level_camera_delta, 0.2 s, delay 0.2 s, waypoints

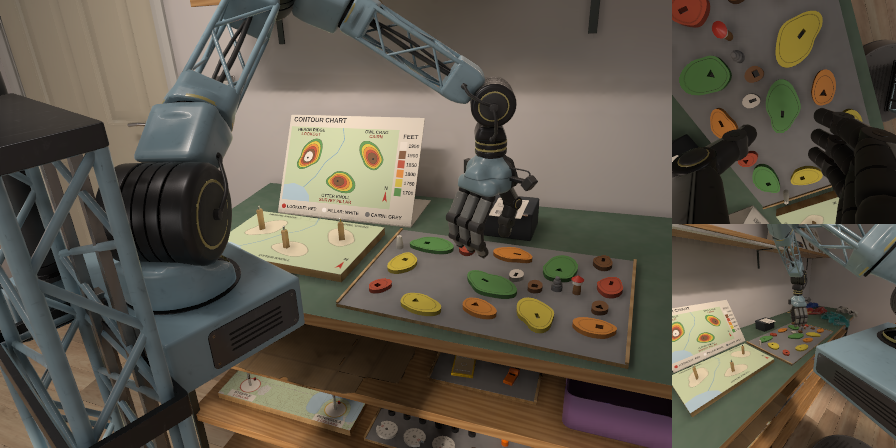R 269 529 1035, 0 100 0, -83 0 -56, 73, tips 0 -49 176, 30 47 178, 0 47 178, -30 47 178. Base. Camera 661, -4 42 91, 100 9 0

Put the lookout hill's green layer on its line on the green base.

R500508500500500500494t500504500i500499500m500499500r500499500 B500500500
